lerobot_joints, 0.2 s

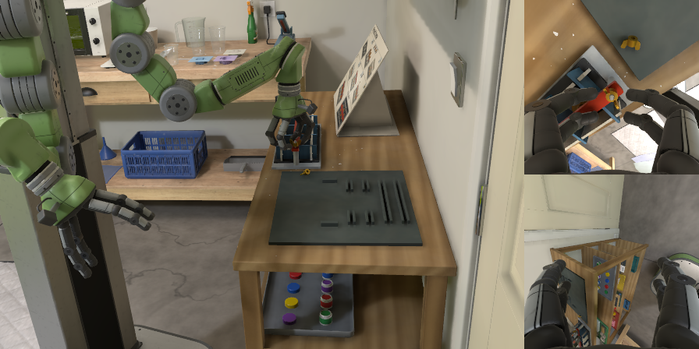R joints 56 -16 -4 144 163 143 -117, 335 -312 129, 56 22 -80, -73 -32 -60, 126, tips 18 -74 147, 18 74 147, -18 74 147, -18 -74 147. L joints 24 -7 32 91 112 157 154, 418 349 61, -1 0 -100, -40 -92 0, 35, tips 18 25 131, 18 -26 131, -18 -25 130, -18 25 130. Torso joints 791. Base. Camera 937 -977 640, -38 82 -42, 92 39 -6
{"right_j1.pos": 56.4, "right_j2.pos": -15.6, "right_j3.pos": -3.9, "right_j4.pos": 144.3, "right_j5.pos": 162.5, "right_j6.pos": 143.1, "right_j7.pos": -117.2, "right_grip.pos": 100, "right_thumb_x.pos": 18.4, "right_thumb_y.pos": -73.8, "right_thumb_z.pos": 146.7, "right_index_x.pos": 18.4, "right_index_y.pos": 73.7, "right_index_z.pos": 146.7, "right_middle_x.pos": -18.4, "right_middle_y.pos": 73.7, "right_middle_z.pos": 146.7, "right_ring_x.pos": -18.4, "right_ring_y.pos": -73.6, "right_ring_z.pos": 146.7, "left_j1.pos": 24.1, "left_j2.pos": -7.5, "left_j3.pos": 31.8, "left_j4.pos": 91.4, "left_j5.pos": 111.7, "left_j6.pos": 157.3, "left_j7.pos": 153.9, "left_grip.pos": 28, "left_thumb_x.pos": 18.3, "left_thumb_y.pos": 25.4, "left_thumb_z.pos": 130.5, "left_index_x.pos": 18.4, "left_index_y.pos": -25.5, "left_index_z.pos": 130.8, "left_middle_x.pos": -18.4, "left_middle_y.pos": -25.4, "left_middle_z.pos": 130.5, "left_ring_x.pos": -18.4, "left_ring_y.pos": 25.1, "left_ring_z.pos": 130.5, "t1.pos": 791.3, "forward.pos": 0.0, "left.pos": 0.0, "turn_left.pos": 0.0}

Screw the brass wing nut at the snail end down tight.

{"right_j1.pos": 56.4, "right_j2.pos": -15.6, "right_j3.pos": -3.9, "right_j4.pos": 144.3, "right_j5.pos": 162.5, "right_j6.pos": 143.1, "right_j7.pos": -117.2, "right_grip.pos": 100, "right_thumb_x.pos": 18.4, "right_thumb_y.pos": -73.8, "right_thumb_z.pos": 146.7, "right_index_x.pos": 18.4, "right_index_y.pos": 73.6, "right_index_z.pos": 146.7, "right_middle_x.pos": -18.4, "right_middle_y.pos": 73.6, "right_middle_z.pos": 146.7, "right_ring_x.pos": -18.4, "right_ring_y.pos": -73.6, "right_ring_z.pos": 146.7, "left_j1.pos": 24.3, "left_j2.pos": -7.4, "left_j3.pos": 31.3, "left_j4.pos": 92.1, "left_j5.pos": 112.2, "left_j6.pos": 157.3, "left_j7.pos": 154.9, "left_grip.pos": 21, "left_thumb_x.pos": 18.3, "left_thumb_y.pos": 21.2, "left_thumb_z.pos": 130.5, "left_index_x.pos": 18.4, "left_index_y.pos": -21.3, "left_index_z.pos": 130.8, "left_middle_x.pos": -18.4, "left_middle_y.pos": -21.1, "left_middle_z.pos": 130.5, "left_ring_x.pos": -18.4, "left_ring_y.pos": 20.7, "left_ring_z.pos": 130.5, "t1.pos": 791.3, "forward.pos": 0.1, "left.pos": 0.0, "turn_left.pos": 0.0}
